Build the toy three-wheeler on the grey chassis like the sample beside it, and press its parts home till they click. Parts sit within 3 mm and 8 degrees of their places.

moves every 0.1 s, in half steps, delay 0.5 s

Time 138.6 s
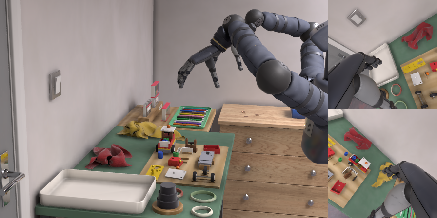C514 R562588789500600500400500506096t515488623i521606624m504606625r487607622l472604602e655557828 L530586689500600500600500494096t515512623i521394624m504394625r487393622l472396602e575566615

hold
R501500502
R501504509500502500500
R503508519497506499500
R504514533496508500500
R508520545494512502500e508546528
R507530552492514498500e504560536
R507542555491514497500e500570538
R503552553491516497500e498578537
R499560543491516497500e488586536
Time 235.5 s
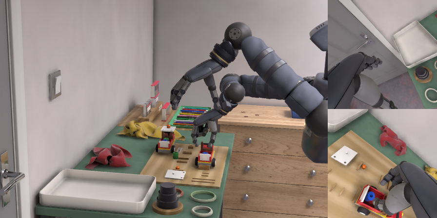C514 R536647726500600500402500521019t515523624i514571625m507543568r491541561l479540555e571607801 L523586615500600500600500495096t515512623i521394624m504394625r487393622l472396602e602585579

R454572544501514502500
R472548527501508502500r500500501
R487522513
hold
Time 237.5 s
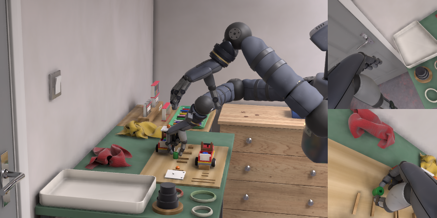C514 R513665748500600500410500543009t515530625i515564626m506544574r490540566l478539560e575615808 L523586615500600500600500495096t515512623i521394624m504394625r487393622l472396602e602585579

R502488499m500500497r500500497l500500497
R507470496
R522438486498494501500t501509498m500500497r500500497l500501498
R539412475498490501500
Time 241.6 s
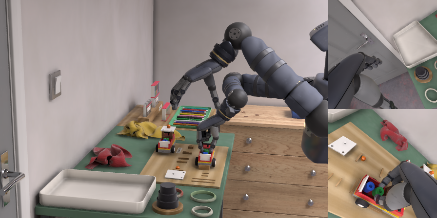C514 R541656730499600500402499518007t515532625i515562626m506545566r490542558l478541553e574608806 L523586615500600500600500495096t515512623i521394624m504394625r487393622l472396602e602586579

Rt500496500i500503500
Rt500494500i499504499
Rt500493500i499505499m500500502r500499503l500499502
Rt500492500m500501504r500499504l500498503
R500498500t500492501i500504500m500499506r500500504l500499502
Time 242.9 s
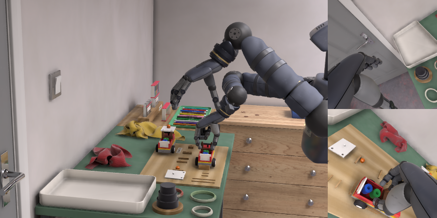C514 R539652729500600500401500517017t515524624i515568625m506543573r490541565l478540558e573606806 L523586615500600500600500495096t515512623i521394624m504394625r487393622l472396602e602586579

R448558474498492501500
R471536485
R490516495499498503500
hold
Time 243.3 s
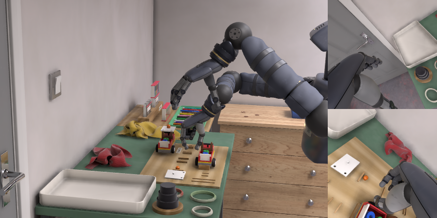C514 R524652721501600500401501510012t515528624i515566625m506543574r490541566l478539559e570605799 L523586615500600500600500495096t515512623i521394624m504394625r487393622l472396602e602586579

hold
hold
R498504501
R498510501
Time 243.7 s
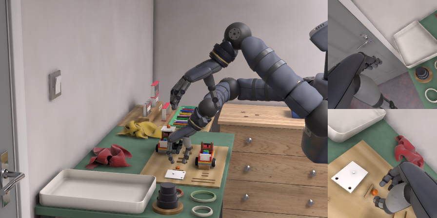C514 R514663716501600500400501506013t515527624i515567626m506543574r490541566l478539559e567611792 L523586615500600500600500495096t515512623i521394624m504394625r487393622l472396602e602586579

R500516500
R500522500t500503500i500495500
R500518500t500504500
R500512500i500494500
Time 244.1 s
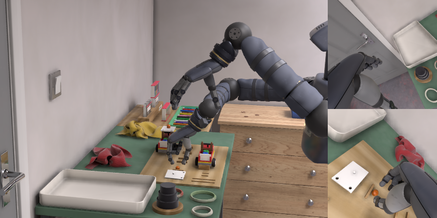C514 R514663716500600500400500505013t515527624i515567626m506543574r490541566l478539559e567612792 L523586615500600500600500495096t515512623i521394624m504394625r487393622l472396602e602586579

Rt500504501i500494500
Rt500503500i501494500
Rt500504500i501493500
Rt500502499i501496499
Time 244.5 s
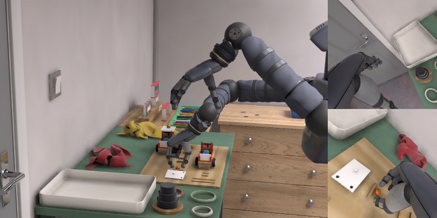C514 R514667716500600500400500505011t515528624i516565626m506543574r490541566l478539559e567613792 L523586615500600500600500495096t515512623i521394624m504394625r487393622l472396602e602586579

Rt500506498i501492497m500500499r500500498l501500499
Rt500508497i501491496m500500497r500500497l501500497
Rt501509498
R502486499i501492498m500500497r500500497l501500497
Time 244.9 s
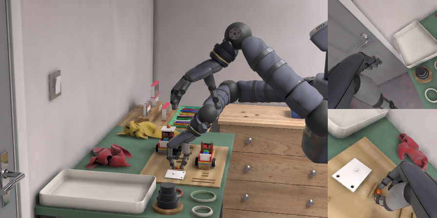C514 R514668716500600500400500505004t515532625i516560626m506543574r490541566l478539559e567614792 L523586615500600500600500495096t515512623i521394624m504394625r487393622l472396602e602586579

R500470493503500501500m500500497r500500497
R493456471509500499500m500500497l500500498
R488454448515500497500m500500497r500500497l500500498
R484472427521500496500
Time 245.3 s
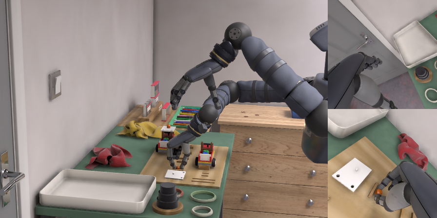C514 R514668716500600500400500505003t515532624i516558626m506543572r490541564l479540557e567614792 L523586615500600500600500495096t515512623i521394624m504394625r487393622l472396602e602586579

R484498423522500498500m500500497r500501498l500501498
R488516444516500499500
R493520471509500499500
R498514489m500501498r500501499l500501499
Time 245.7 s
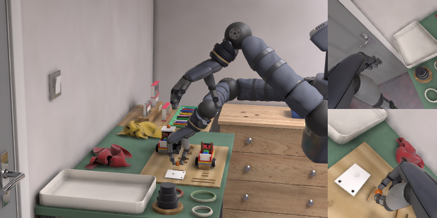C514 R513661712501600504400500505003t515533624i516558626m507543569r490540561l479540555e565611788 L523586615500600500600500495096t515512623i521394624m504394625r487393622l472396602e602586579

hold
hold
hold
R499500498
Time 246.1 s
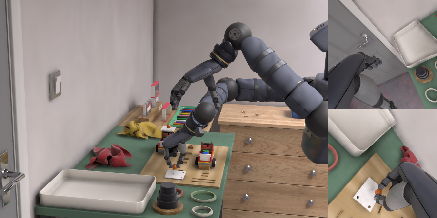C514 R510661699503598518400502505003t515533624i516558626m507544566r490541559l478541553e561607767 L523586614500600500600500495096t515512623i521394624m504394625r487393622l472396602e602586579

R498502497498500501500
R498502497497500502500
R498502497
hold
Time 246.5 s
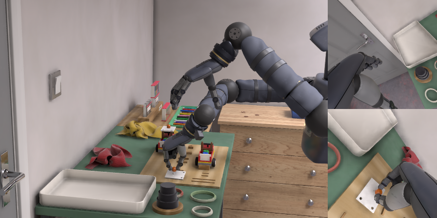C514 R510662698503598518400502505004t515533624i516558626m507545564r490542558l478541552e561608765 L523586615500600500600500495096t515512623i521394624m504394625r487393622l472396602e602586579

hold
hold
R500504500
R501506502
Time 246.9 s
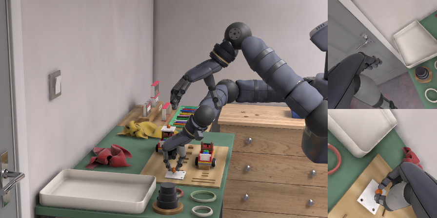C514 R510663698502599517400501505004t515533624i516558626m507545564r490542558l478541552e561608764 L523586615500600500600500495096t515512623i521394624m504394625r487393622l472396602e602586579

R501510502
R502510503
R501508502
hold
R500500500
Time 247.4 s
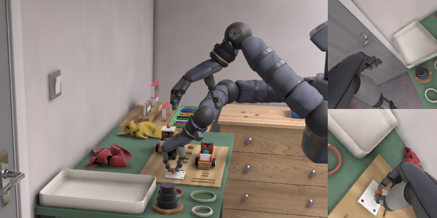C514 R509663697502599517400501505004t515533624i516558626m507545564r490542558l478541552e561608764 L523586615500600500600500495096t515512623i521394624m504394625r487393622l472396602e602586579

hold
R500500500498500501500t501506499i501494498
Rt500502499i500498499
Rt500499500i500501500
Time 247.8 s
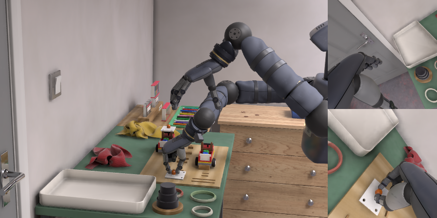C514 R510665698502599517400501505004t515533624i516558626m507545564r490542558l478541552e561609765 L523586615500600500600500495096t515512623i521394624m504394625r487393622l472396602e602586579

Rt500498500i500502500
Rt500497500i500503500
Rt500496500i499504500
Ri499505500m500501503r500500502l500500502
